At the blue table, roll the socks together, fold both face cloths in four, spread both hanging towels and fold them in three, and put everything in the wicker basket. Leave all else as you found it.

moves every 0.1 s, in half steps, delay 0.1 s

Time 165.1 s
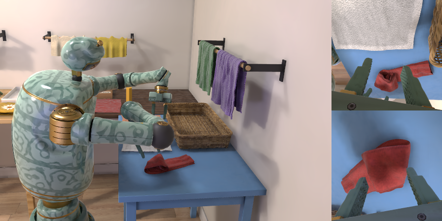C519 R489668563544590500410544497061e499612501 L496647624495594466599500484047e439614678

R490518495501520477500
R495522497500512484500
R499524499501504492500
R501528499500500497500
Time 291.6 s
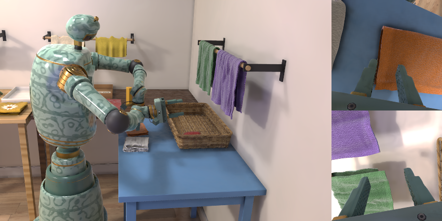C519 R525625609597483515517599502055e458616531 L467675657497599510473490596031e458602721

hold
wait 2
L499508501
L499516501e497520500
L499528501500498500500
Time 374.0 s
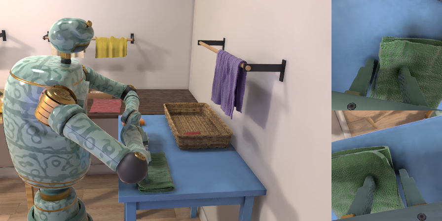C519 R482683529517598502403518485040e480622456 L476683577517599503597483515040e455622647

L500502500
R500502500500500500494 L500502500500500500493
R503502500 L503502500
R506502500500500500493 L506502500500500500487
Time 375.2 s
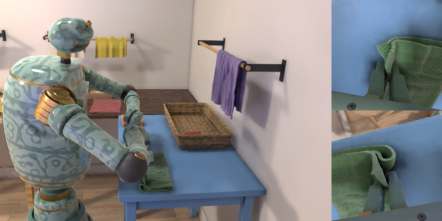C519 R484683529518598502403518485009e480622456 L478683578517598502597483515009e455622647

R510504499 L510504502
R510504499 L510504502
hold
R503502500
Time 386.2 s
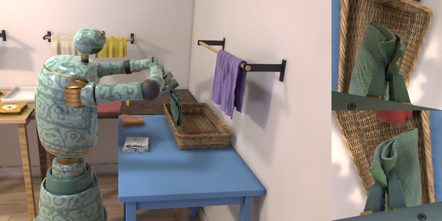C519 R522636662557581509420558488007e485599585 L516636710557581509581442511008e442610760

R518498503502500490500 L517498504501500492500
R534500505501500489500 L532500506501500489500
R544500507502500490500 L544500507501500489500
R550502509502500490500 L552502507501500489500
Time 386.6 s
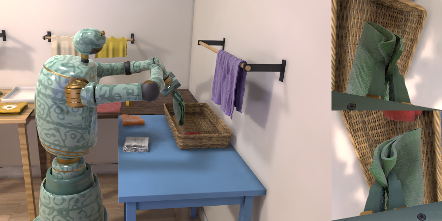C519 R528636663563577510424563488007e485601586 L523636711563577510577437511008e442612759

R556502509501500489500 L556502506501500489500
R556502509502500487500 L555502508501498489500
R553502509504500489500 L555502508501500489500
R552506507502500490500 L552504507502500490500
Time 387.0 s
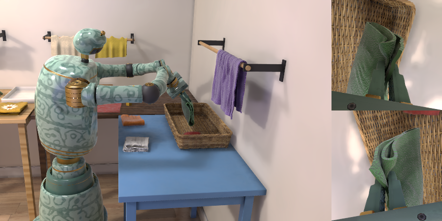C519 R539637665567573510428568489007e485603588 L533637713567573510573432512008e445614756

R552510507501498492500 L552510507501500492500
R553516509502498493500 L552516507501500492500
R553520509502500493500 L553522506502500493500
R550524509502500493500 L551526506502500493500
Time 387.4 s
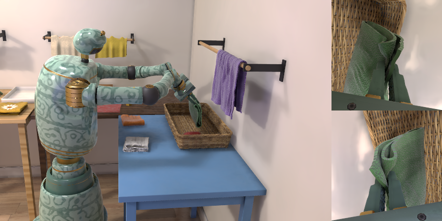C519 R550640666571570511431572489007e485607592 L544640715571570511569428511008e448617752

R546528507502500493500 L546528507502500493500
R537526505501500492500 L534526505501500492500
R522524504502500493500 L524524503
R510522502 L511522501
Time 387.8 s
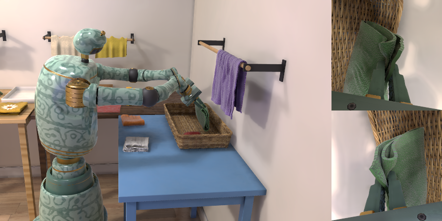C519 R559646668574567511434575489007e484610598 L553646716574567511566425510008e451620747

R503520500500500500500 L503520500500500500500
R500520500500500503500 L499520499500500503500
R496520501500500506500 L496520498500500506500
R487520498499500508500 L489520496499500508500
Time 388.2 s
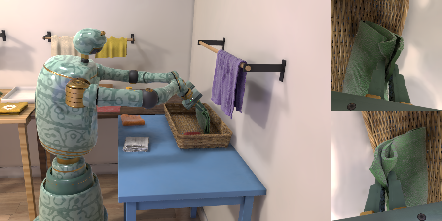C519 R560651668573568511433573490007e483613599 L554651716572568511567427510008e452623746

R478520496498500513500 L478520496498500513500
R469520495498500515500 L468522497498500515500
R463522495497500518500 L463522495497500518500
R463524495497500518500 L465524494497500518500
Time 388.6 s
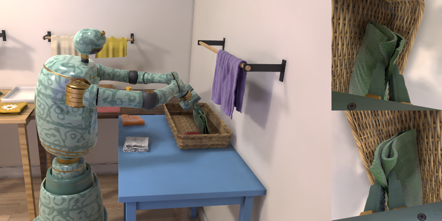C519 R554656667565575510425566488007e483615598 L548656715565576510575434511008e451623746

R469526495498500515500e502502496 L469526495497500518500
R472528495498500515500 L470528497499500517500
R473528494497500518500 L473528497499500517500
R473530494497500518500 L473528497497500518500
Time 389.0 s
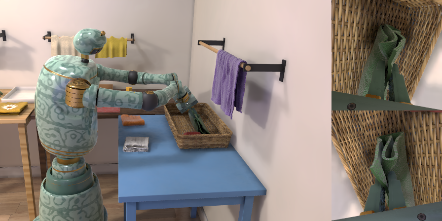C519 R548662666555583509418556487007e483616597 L542662715555583509582444512008e451624747

R475528496497500518500 L475528496496500517500
R476526497496500520500 L476528497497500518500
R477524499496500520500 L477526499496500520500
R479526497497500518500 L479524497496500520500
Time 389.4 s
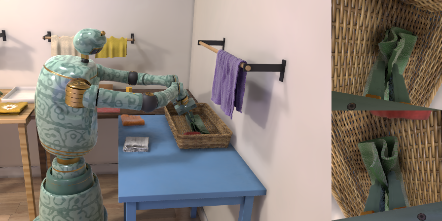C519 R544667665545589507412546486007e483617598 L538667714545589507588454513008e451625746

R479526497499500520500 L479524494499500520500
R480524496497500521500 L479524494499500520500
R480520496496500520500 L480522496496500520500
R480520499497500518500 L482520497497500518500
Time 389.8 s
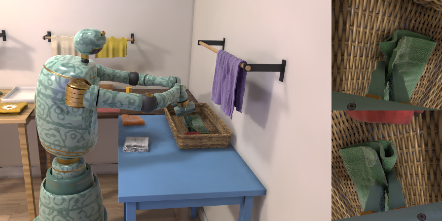C519 R540673665532595505407532486007e482619601 L534673713532594505593467514008e452625744

R482520497497500518500 L482520497497500518500
R485518498498500515500 L485516498497500518500
R487512498498500515500 L486514499498500515500
R492506499 L493506498498500510500
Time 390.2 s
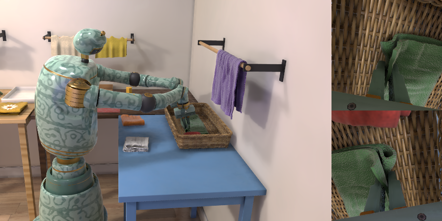C519 R536677664519598503403519485007e480620606 L530677713519598503597481515008e454625741

hold
hold
L497498500
hold
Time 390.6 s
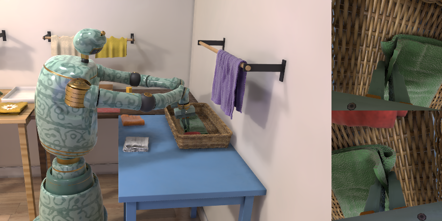C519 R536678664518598503403518485007e480620607 L530678713517599502597483515008e455625740

hold
R499498499499500501504
R496498498500500503507 L497498500500500503507
R493496498500500503500 L494496500
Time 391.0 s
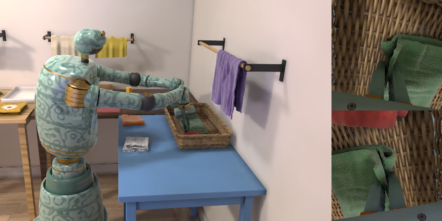C519 R536677664517599502403517485014e480620607 L530678713516599502597483515008e455625740

R492494497500500503507 L493496498500500503514
R492494497500500503500 L492496499500500503500
R492496497500500503500 L492498499500500503500
R487498498500500506500 L489498499500500506500
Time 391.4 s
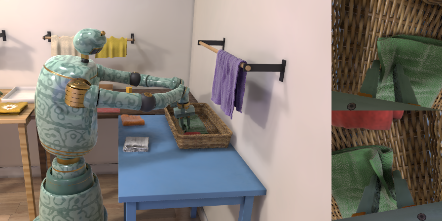C519 R534677664515599502402515485022e480620606 L529677713514599502598485515022e455625741

R485498498500500506500 L485498498500500506500
R482500497500500506500 L480498496500500506500e498492507
R478500496498500507500 L479500497500500506500
R478500496498500507500 L478500496498500507500
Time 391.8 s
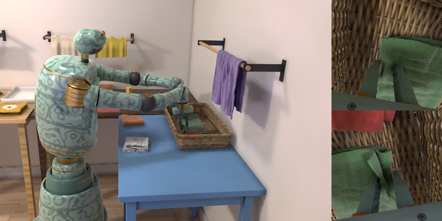C519 R531677663511599502402511485022e481620605 L526677712511599502598489515022e454624741

R479500497500500506500 L479500497498500507500
R485500498500500506500 L483500496500500506500
R487496498500500506500 L489496496500500506500
R494484500499500501500 L494484500499500501500
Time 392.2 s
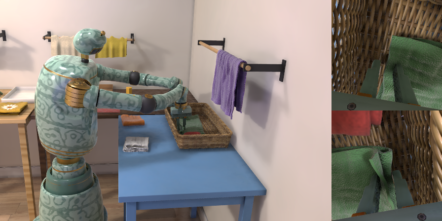C519 R528677663506600501401506485022e481621603 L522677711506600501599494515022e454623743

R500470500500500497500 L500470500500500497500
R503448500500500494500 L503448500500500494500
R503432500500500494500 L506432500502500493500
R506424500500500494500 L506424500502500493500
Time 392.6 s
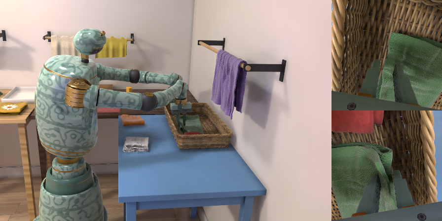C519 R528669663509600501402509485022e482618602 L522670711509600501598491515022e454621744

R506426500500500494500 L504428502500500494500
R504440499500500494500e503464495 L504442502500500494500
R503458500500500494500e502472493 L504458502500500494500
R501480501 L501478499
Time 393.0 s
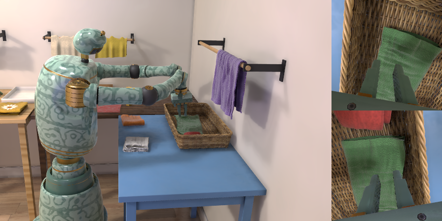C519 R529655663514599502402514485021e483609601 L524655712514599502598486515022e454613745

R500494500501498499500 L500492500
hold
R499498499500500500500
hold
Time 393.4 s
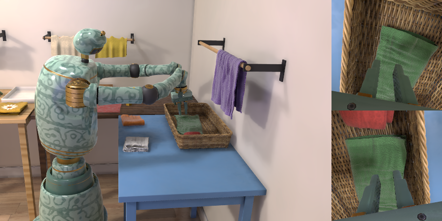C519 R530654663514599502402514484021e483609601 L524655712514599502598486515022e454612745

R497498500499500499506 L499498499501500499506
R501496492501500492500 L499496493502500493500
R501492480502500485508 L498492486502500485505
R501486465504500483500 L494486476503500482500
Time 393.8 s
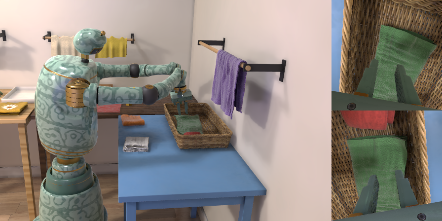C519 R530654662518598502403518485033e483608599 L524654711517598503597482515033e454612746

R499482453503500482505 L492480464503500482505
R496478442503500482500 L493476456503500482500
R495476435503500482506 L490474453503500482506
R496474432503500482500 L489472448501500480500
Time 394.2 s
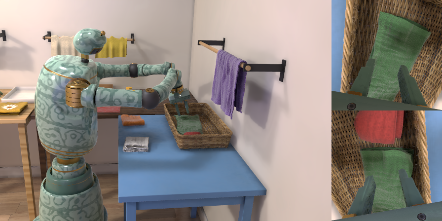C519 R530650652531595505406532485044e485609585 L523650703531595505594469515044e453612747

R497474433503500482505 L490474450501500480506
R498474440503500482500 L490476455503500482500
R499478448503502482506 L492478461503500482505
R500484460503500482500 L495482470503500482500
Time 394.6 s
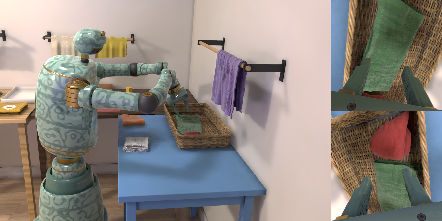C519 R529644637546589507412546486055e483608565 L521644692545589507588454514055e454610745

R500488473501500483500 L497488481504500483500
R499494487502500490500 L498494491504500489500
hold
hold
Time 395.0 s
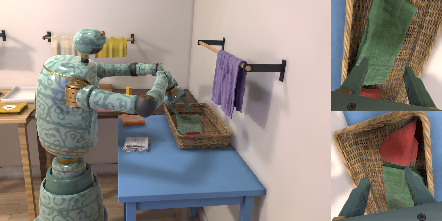C519 R529643633553585509416553487055e482609560 L521643690553585509584447513055e454610745

L500498500
hold
hold
hold
R499498501
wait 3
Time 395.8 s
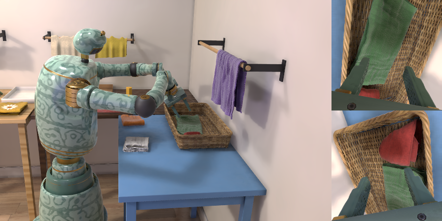C519 R529643634552585509416553487055e482609560 L521643690552585509584447513055e454610745

B500498500
B500492500
B500482500
B500472501
B500463501
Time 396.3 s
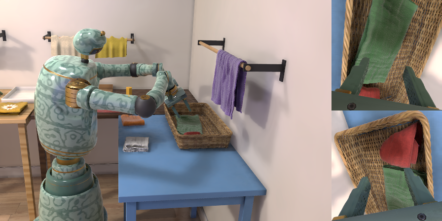C519 R530643629552585508416553487055e483609553 L522643685552585509584447513055e455610738

B499456501
B499449500
B500444501
B500439501
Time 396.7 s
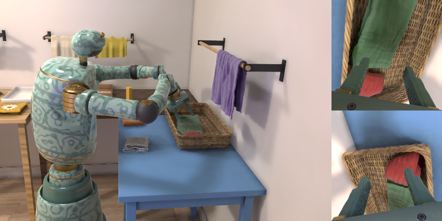C519 R533643610552585509416553487055e486609533 L524643666552585509584447513055e458610718

B499436501
B499434500
B500435501
B500436501
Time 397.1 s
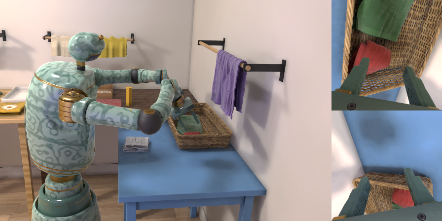C519 R537643583552585509416553487055e490609506 L528643639552585509584447513055e462610691

B499438501
B499443501
B500449501
B500455500
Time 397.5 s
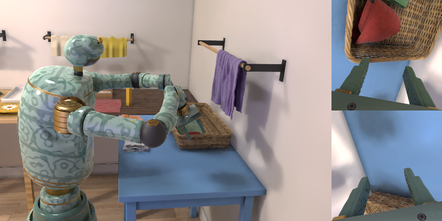C519 R540643561552585509416553487055e493609488 L531643617552585509584447513055e464610672

B500463500
B500472500
B500481500
B500490500
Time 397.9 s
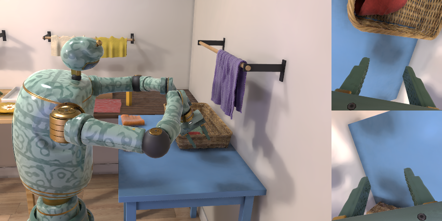C519 R543643545552585509416553486055e496609472 L534643601552585509584447514055e467610656

hold
hold
hold
hold
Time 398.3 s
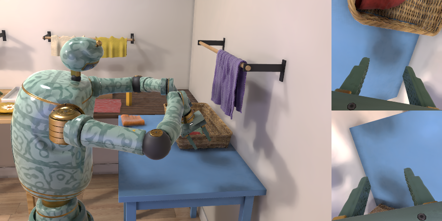C519 R543643544552585509416553486055e496609469 L534643600552585509584447514055e467610654

hold
hold
R501496501501500486500 L501496501501500486500
R503492500505500472500 L504492502505500472500
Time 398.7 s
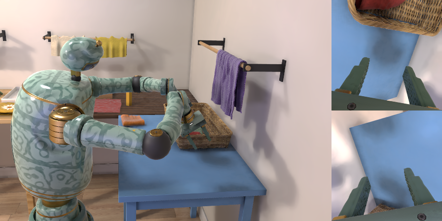C519 R543643544553584509417554486055e496609469 L534643600553584509583446514055e467611655

R501490499505500466500 L501488501505500466500
R500486500505502466500 L501484501505500466500
R499484501505502466500 L501484501505500466500
R499480501505500466500 L501482501505502466500
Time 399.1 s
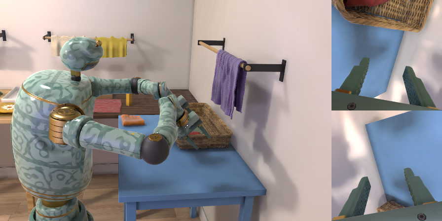C519 R544640544572569512432573489055e495613466 L535640600571569512568428511055e464615658

R497480500505500466500 L500480503505502466500
R496480501505502466500 L497478503505500466500
R496478501505502466500 L497476503505500466500
R496476501505500466500 L497476503505500466500
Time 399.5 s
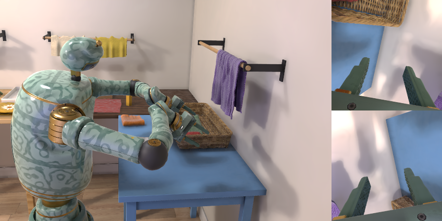C519 R543636544586549513452587492055e494617464 L535636600586549514548413508055e462618660

R496476501505500466500 L500476503505500466500
R497476500505500466500 L499476501505500466500
R497478500505500466500 L499476501505500466500
R499476499505500466500 L500476500505500466500
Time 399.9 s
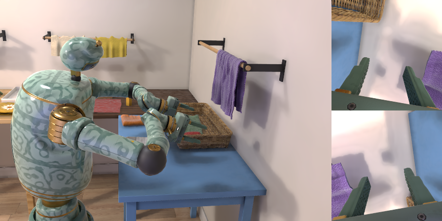C519 R543631544595526515474597496055e493621463 L535631601595526515526404504055e460622661

R503478500505502466500e499508501 L503476500505500466500e496508501
R508476501505502466500 L507476502505500466500e499504501
R514474504506500468500 L514476504505500466500
R520474504505500469500 L521476503505500469500
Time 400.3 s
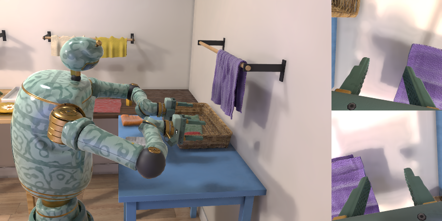C519 R543627544599505515495600499055e493622464 L535627601599505516505400501055e459623661

R527474503505500469500 L524474503505500469500
R527474503503500468500 L525474504503500468500
R528474505503500468500 L528474505503500468500
R528476505505500469500e506494516 L527476503505500469500
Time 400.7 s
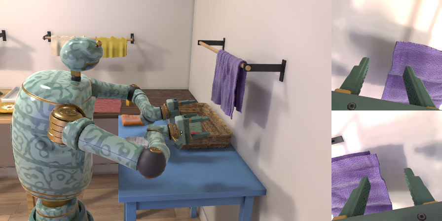C519 R549621545597479515521598503055e493623466 L541621602597479515479402497055e460625659

R527478503505500469500e506494516 L524476503506500468500
R523478501506500468500e505502517 L520480504506500468500
R514484501505500469500e505510517 L513484502505500469500
R506488500505500472500e502512517 L506488500505500472500
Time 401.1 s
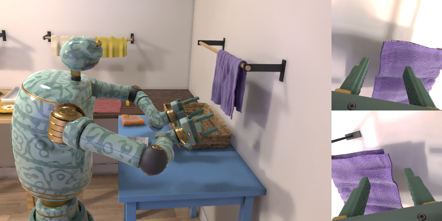C519 R554617546589457513543590507055e494623470 L546617603589457514457410493055e463626656

R500492500503500482500 L501492499503500482500
R499496499
L497498500
hold
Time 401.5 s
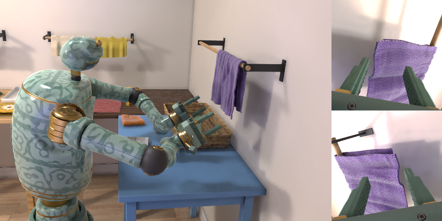C519 R555616546584447513552585508055e494624471 L547616603584447513448415491055e463627654

hold
hold
R510494502 L510496502
R524492506 L524494503
R529492509 L531492505
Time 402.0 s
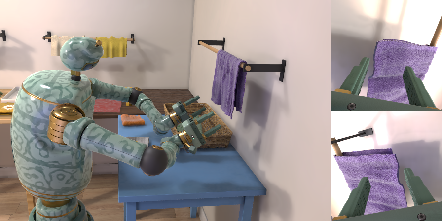C519 R556616546584447513552585508055e495624471 L548616603584447513448415491055e463627654

R528492507 L531492505e513484491
R527492506 L528490505
R528492505 L528492505
R529490506e506484516 L528492505
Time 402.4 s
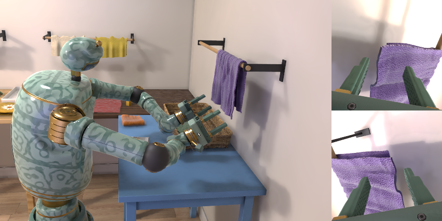C519 R563614548584447513552585508055e496622475 L555614604584447513448415491055e466624652

R527490506 L527490503
R517486504 L518486503
R507482502500500500497 L508484501500502500497
R503480500 L503480500
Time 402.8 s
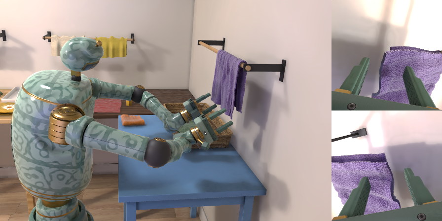C519 R568612549584447513552585508055e497620477 L560612605584447513448415491055e468623650

R503480500 L500478500500500500500
R503480500 L500480500
R503482500500500500489 L503482500500500500489
R503492500 L504492502
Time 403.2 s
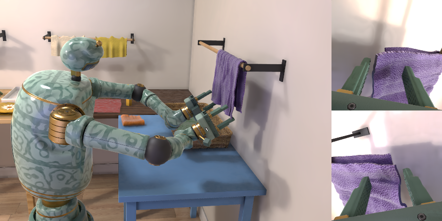C519 R569608549584447513552585508042e497617477 L561608605584447513448415492042e468620650

R503502500500500500490 L503502500500500500490
R503508500 L503508500
R503508500500500500490 L503508500500500500490
R503508500 L503508500
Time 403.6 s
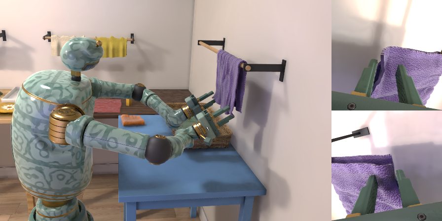C519 R570608549584447513552585508022e497618478 L562608605584447513448415492022e468621650

R503508500500500500490 L503508500500500500489
R503508500 L503508500
R503506500500500500494 L503506500500500500490
R503506500500500500494 L503506500
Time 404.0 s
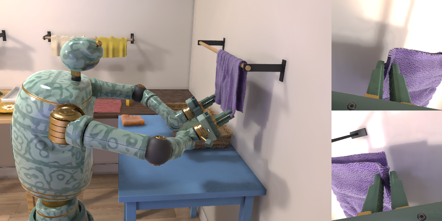C519 R571610550584447513552585508005e497619478 L563610605584447513448415492003e469622649

R503508500 L503506500
R501506501
L500502500
R499498501500500500490
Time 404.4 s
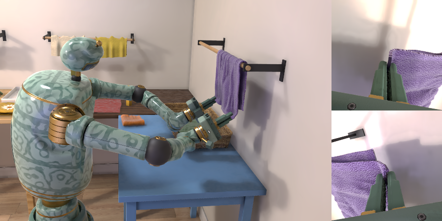C519 R571612550584447513552585508005e497619479 L563611605584447513448415492003e469622649

hold
R499498499
hold
hold
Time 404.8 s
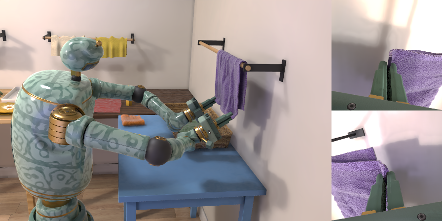C519 R571612550584447513552585508004e497619479 L563612606584447513448415492003e469622649

hold
hold
hold
hold
